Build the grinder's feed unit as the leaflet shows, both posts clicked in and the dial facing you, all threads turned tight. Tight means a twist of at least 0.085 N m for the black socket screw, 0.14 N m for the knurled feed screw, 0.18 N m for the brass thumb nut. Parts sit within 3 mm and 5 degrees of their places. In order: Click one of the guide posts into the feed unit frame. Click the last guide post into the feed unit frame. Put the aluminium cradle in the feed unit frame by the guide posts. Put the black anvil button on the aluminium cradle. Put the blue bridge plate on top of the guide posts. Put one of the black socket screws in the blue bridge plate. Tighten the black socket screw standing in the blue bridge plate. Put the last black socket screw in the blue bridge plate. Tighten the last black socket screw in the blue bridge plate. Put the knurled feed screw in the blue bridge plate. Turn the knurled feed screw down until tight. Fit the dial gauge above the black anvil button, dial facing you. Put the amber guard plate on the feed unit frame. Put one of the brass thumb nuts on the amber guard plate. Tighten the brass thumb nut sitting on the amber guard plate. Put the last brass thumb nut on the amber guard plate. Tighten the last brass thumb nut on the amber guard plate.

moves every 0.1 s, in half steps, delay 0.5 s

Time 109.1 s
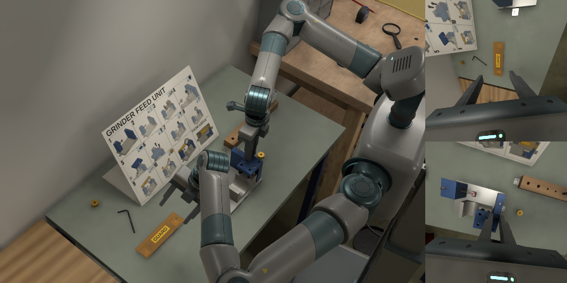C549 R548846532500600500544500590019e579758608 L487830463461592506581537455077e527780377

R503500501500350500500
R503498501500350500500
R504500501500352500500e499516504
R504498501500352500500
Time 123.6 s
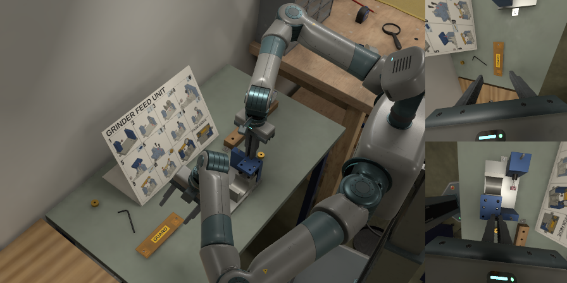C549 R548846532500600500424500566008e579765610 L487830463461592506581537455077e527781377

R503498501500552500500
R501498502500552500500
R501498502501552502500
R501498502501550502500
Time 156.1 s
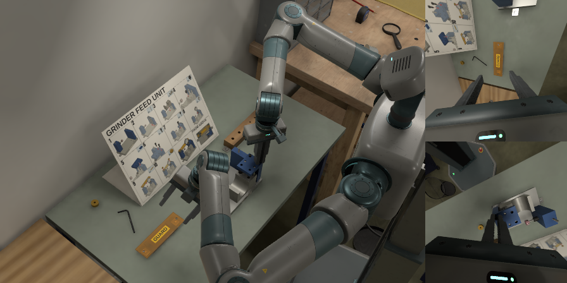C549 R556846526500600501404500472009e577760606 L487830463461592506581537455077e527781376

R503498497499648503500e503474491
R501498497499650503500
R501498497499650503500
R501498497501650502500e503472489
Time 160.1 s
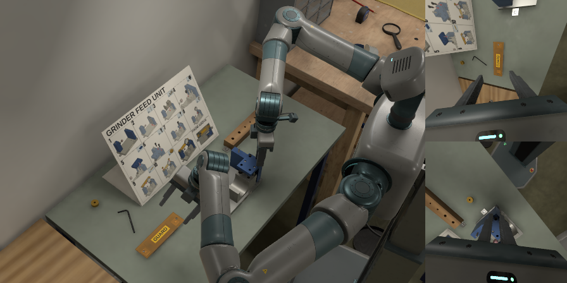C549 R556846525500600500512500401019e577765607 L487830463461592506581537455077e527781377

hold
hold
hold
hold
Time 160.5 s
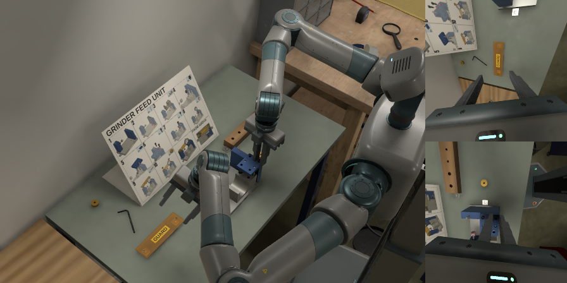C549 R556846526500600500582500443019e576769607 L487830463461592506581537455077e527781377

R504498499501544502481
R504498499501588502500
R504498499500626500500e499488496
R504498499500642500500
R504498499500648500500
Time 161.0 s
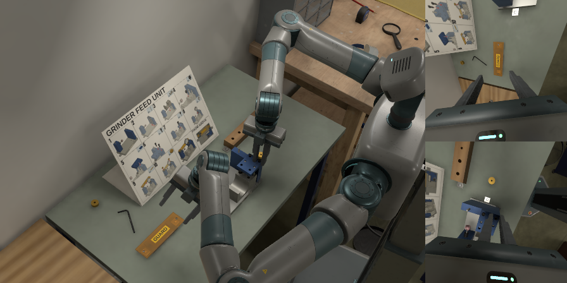C549 R556846526500600500588500453019e576769607 L487830463461592506581537455077e527781377

R504498499500648500500e501482497
R504498499500648500500
R504498499500644500500
R504498499500620500500
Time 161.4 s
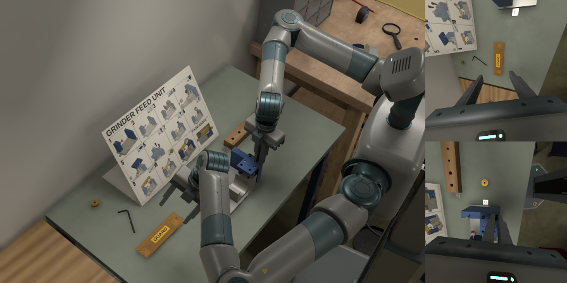C549 R556846526500600500560500420008e576768607 L487830463461592506581537455077e527781377

R504498499500590500500
R504498499498566501500
R504498499498554501500
R504498499498550501500e501490497
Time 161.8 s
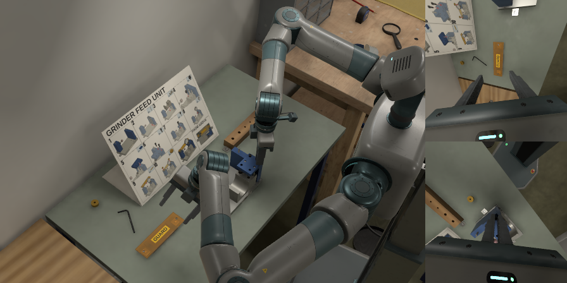C549 R556846526500600500494500400008e576765607 L487830463461592506581537455077e527781376

R504498499501550502500
R504498499501550502500
R504498499500550500500
R504498499498548501500
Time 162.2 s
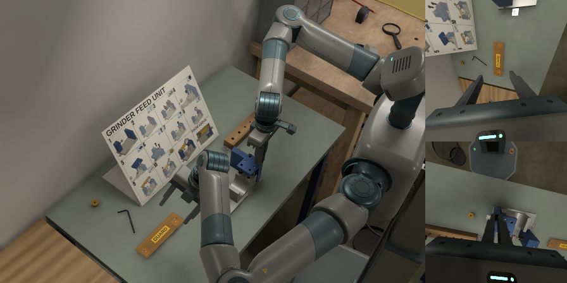C549 R556846526500600500438500422008e577764606 L487830463461592506581537455077e527781376

R504498499498548501500
R504498499498548501500
R504498499500554500500
R504498499500578500500
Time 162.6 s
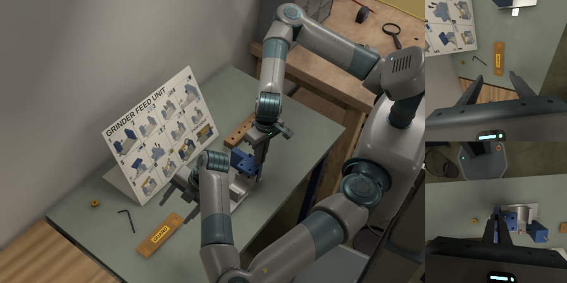C549 R556846526500600501419500441008e577761606 L487830463461592506581537455077e527781376

R504498499500608500500e501486496
R504498499500632500500
R504498499500642500500
R504498499499646503500e504474492
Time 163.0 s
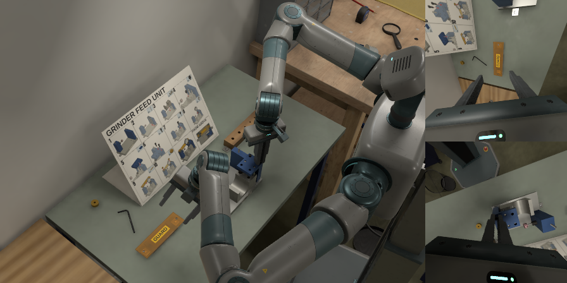C549 R556846526500600500407500464008e577761606 L487830463461592506581537455077e527781376

R504498499499642503500
R504498499501620502500
R504498499500590500500
R504498499500566500500
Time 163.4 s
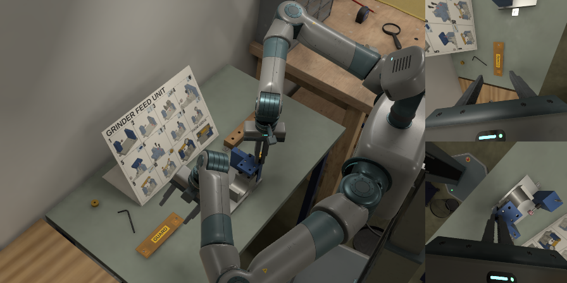C549 R556846526500600500402500520008e577758605 L487830463461592506581537455077e527781376

R504498499500554500500
R502498499500552500500
R502498499500554500500e501488496
R502498499500578500500
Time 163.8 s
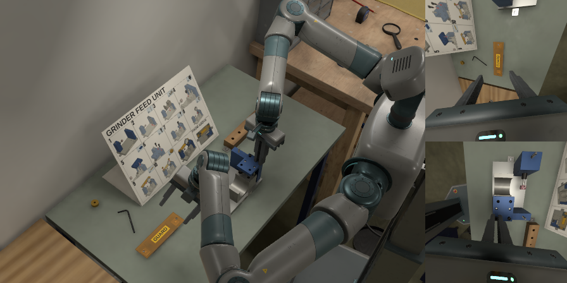C549 R556846526500600500440500580008e578754604 L487830463461592506581537455077e527781376

R502498499498608501500
R502498499499632503500
R502498499501644502500e504468486
R502498499501646502500
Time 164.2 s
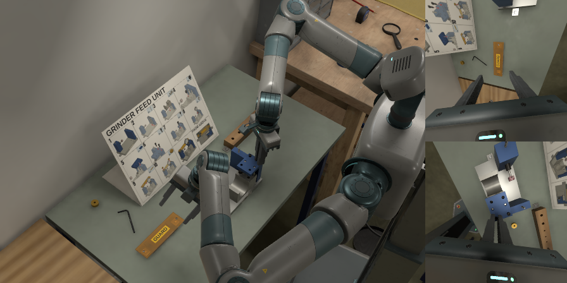C549 R556846526500600500467500595008e578753603 L487830463461592506581537455077e527781376

R502498499500648500500
R502498499500648500500
R502498499500634500500e504468482
R502498499500560500500
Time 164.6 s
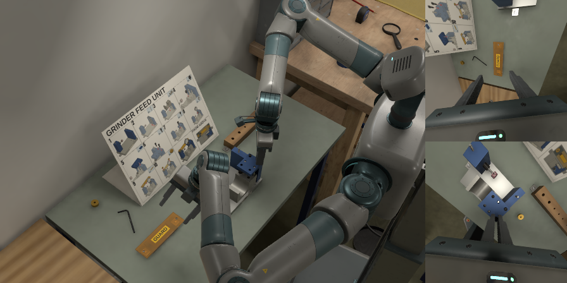C549 R556846526500600500523500597008e578749602 L487830463461592506581537455077e527781376

R504498499500474500511
R504498499500402500500
R503498501500366500500
R503498503500356500500e495536516
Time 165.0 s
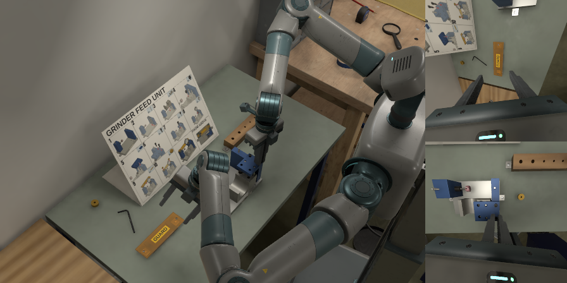C549 R556846526500600500585500552008e579744600 L487830463461592506581537455077e527781376

R503498503500352500500
R503498501500352500500
R503498501500350500500
R503498501500352500500e496530512
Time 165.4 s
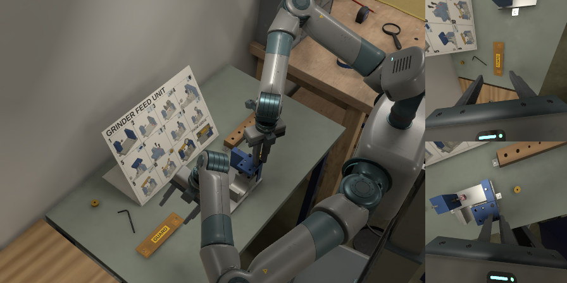C549 R556846525500600500581500559019e579746600 L487830463461592506581537455077e527781377

R503498501500352500500
R503498501500352500500
R503498501500352500500
R503500501500350500500e497528509
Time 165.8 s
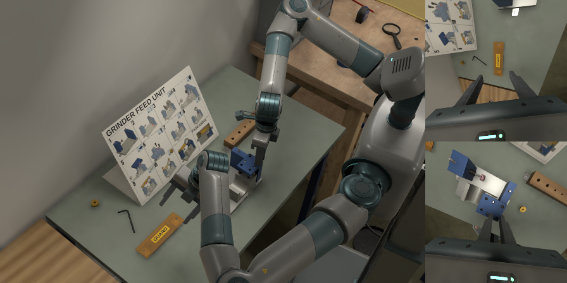C549 R556846525500600500515500599019e578751603 L487830463461592506581537455077e527781377

R504500501500350500500
R504500501500350500500
R504498501500352500500
R502498499499352498500e496526506
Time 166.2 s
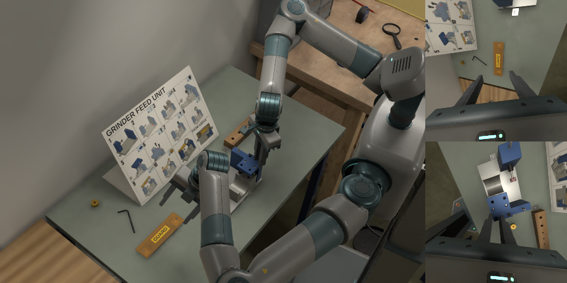C549 R556846525500600500439500579019e577755604 L487830463461592506581537455077e527781377

R502498499500356500500
R502498499500380500500
R504500501500410500500
R503498501500434500500
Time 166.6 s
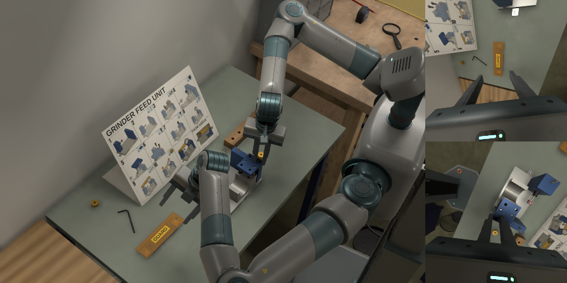C549 R556846526500600500401500511019e577760606 L487830463461592506581537455077e527781377

R503498501500446500500
R503498501500450500500
R503498501500452500500
R503500501500452500500e499502498
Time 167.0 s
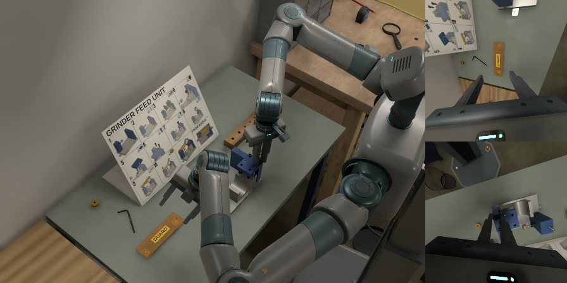C549 R556846525500600500415500447019e577762606 L487830463461592506581537455077e527781377

R503498501500450500500
R503498501500450500500
R504498499500450500500
R504498501500452500500
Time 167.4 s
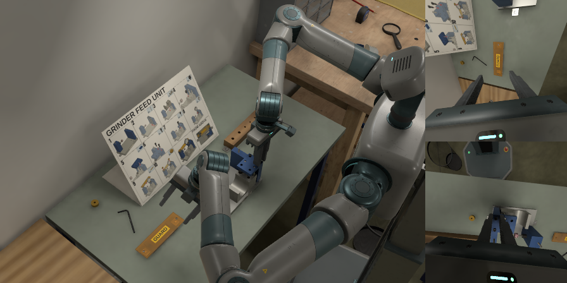C549 R556846525500600500440500420019e577764607 L487830463461592506581537455077e527781377

R503498501500446500500
R503498501500422500500
R503498501500392500500
R503500501500370500500e498514501
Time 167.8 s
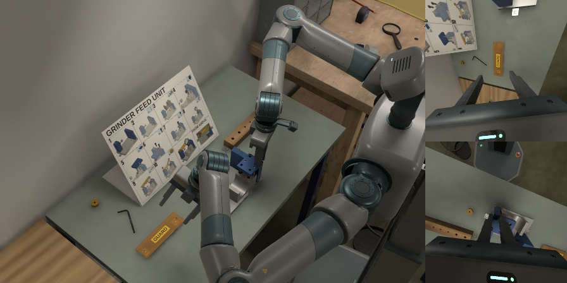C549 R556846526500600500464500407019e577764607 L487830463461592506581537455077e527781377

R503500501500362500500
R503500501500384500500
R504498499500410500500
R503498501501434502500
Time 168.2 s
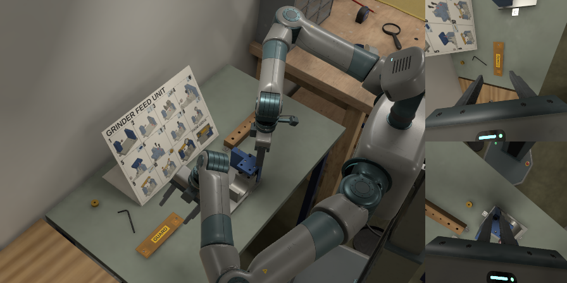C549 R556846526500600500496500400019e576766607 L487830463461592506581537455077e527781377

R503498501501444502500
R503498501500450500500
R504498501500454500500
R504498501500466500500
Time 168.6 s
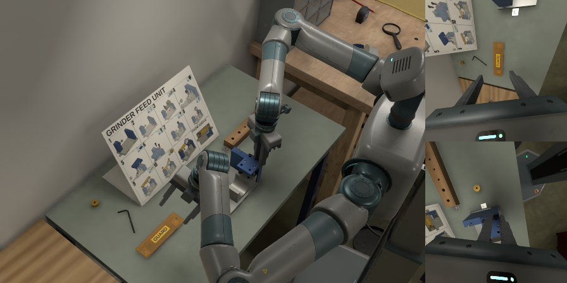C549 R556846526501600500555500417019e576768607 L487830463461592506581537455077e527781377

hold
hold
hold
hold
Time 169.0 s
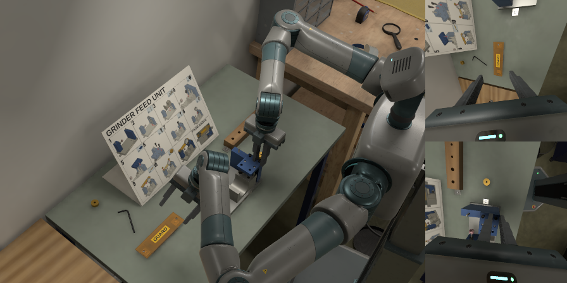C549 R556846526500600500580500440019e576769607 L487830463461592506581537455077e527781377

hold
R502498499500544500481e499492498
R502498499500590500500
R502498499500628500500
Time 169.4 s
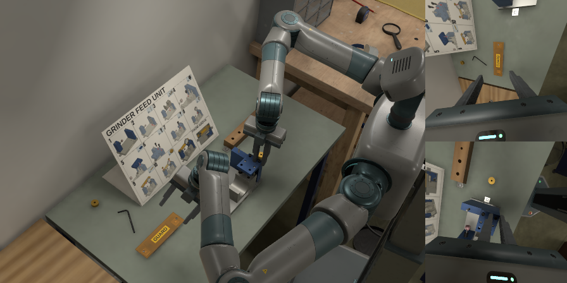C549 R556846526500600500588500453019e576770607 L487830463461592506581537455077e527781377

R504498499500642500500
R504498499498646501500e501486497
R504498499498648501500
R504498499501648502500
R504498499500648500500e501482496
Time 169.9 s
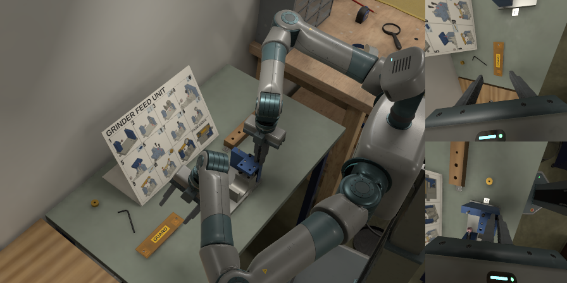C549 R556846526500600500579500439008e576769607 L487830463461592506581537455077e527781377

R504498499500648500500
R504498499500648500500
R504498499500650500500e503478495
R504498499500644500500
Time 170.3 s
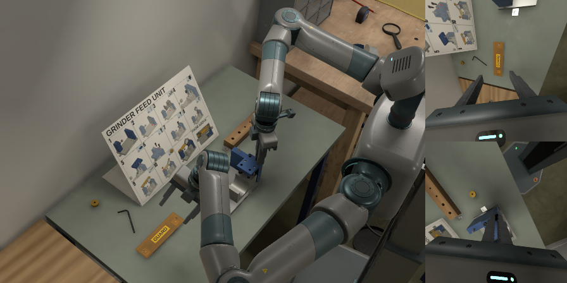C549 R556846526500600500504500400008e576766607 L487830463461592506581537455077e527781376

R504498499501620502500
R504498499501590502500
R504498499501566502500
R504498499498554501500
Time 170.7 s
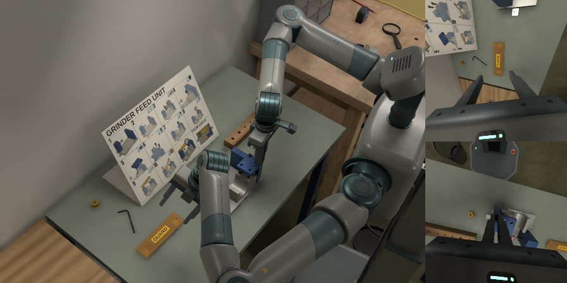C549 R556846526500600500431500428008e577763606 L487830463461592506581537455077e527781376

R504498499498550501500
R504498499498554501500
R504498499498578501500
R504498499498608501500e503482495
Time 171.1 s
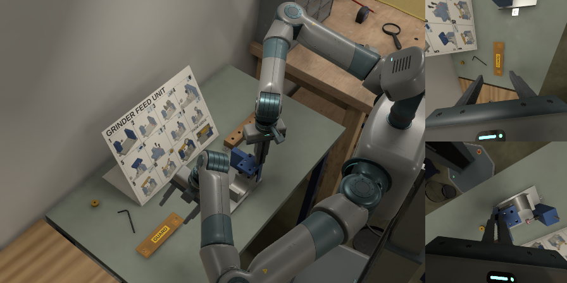C549 R556846526500600501402500482008e577760605 L487830463461592506581537455077e527781376

R504498499500632500500
R504498499500642500500
R504498499500646500500
R504498499501648502500
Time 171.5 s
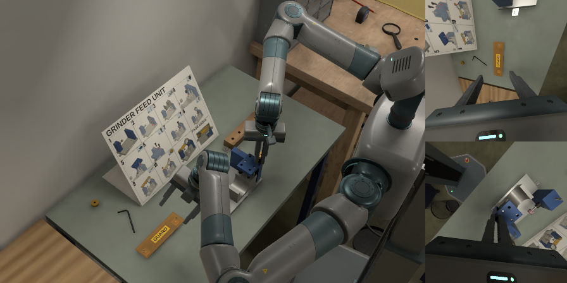C549 R556846526500600500401500511008e577759605 L487830463461592506581537455077e527781376

R504498499501648502500e503472489
R504498499501650502500
R504498499500650500500
R502496499500650500500e504468486
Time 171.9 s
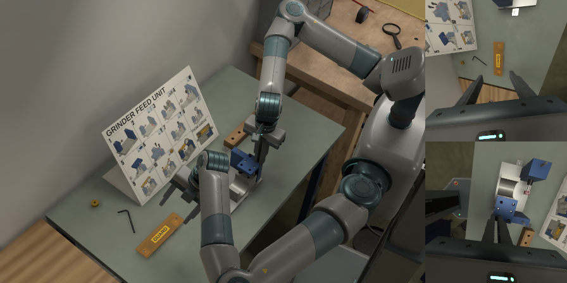C549 R556846526500600500430500571008e578755604 L487830463461592506581537455077e527781376

R502496499500648500500
R502496499500648500500
R502496499501648502500
R502496499501634502500
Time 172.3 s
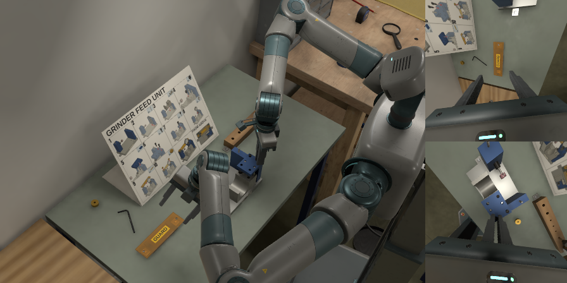C549 R556846526500600500503500600008e578751603 L487830463461592506581537455077e527781376

R504496499501560502500
R504496499500474500511e499506503
R504496499500402500500
R503498501500366500500
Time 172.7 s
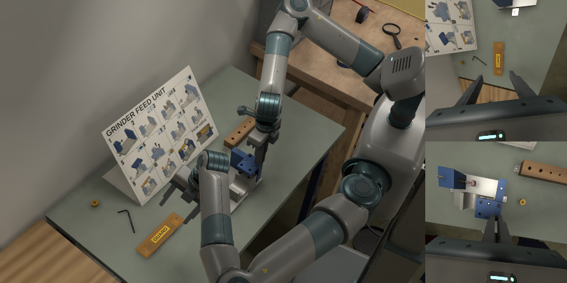C549 R556846526500600500566500575008e579747601 L487830463461592506581537455077e527781376

R503500503500356500500
R503500503500352500500e495536516
R503498501500352500500
R502498499500350500500
